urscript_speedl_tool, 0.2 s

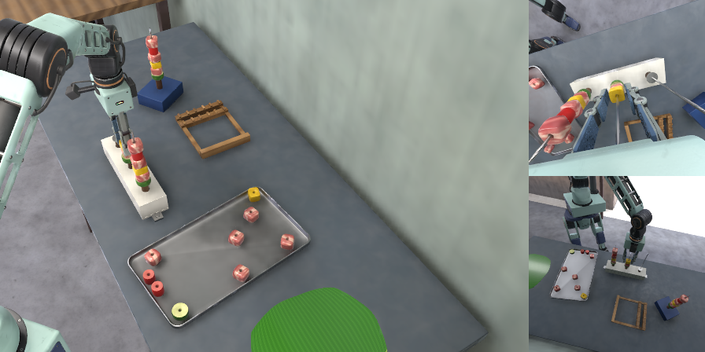R -334 902 954, 0 100 -1, -51 0 86, 37. Base. Camera 1042, 0 73 68, 100 -1 0

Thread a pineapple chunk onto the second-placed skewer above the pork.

speedl(in_tool([0.002, 0.001, 0.004, 0.00, 0.00, 0.00]), a=5)
rq_move(177)
set_base([0.000, 0.000, 0.00])
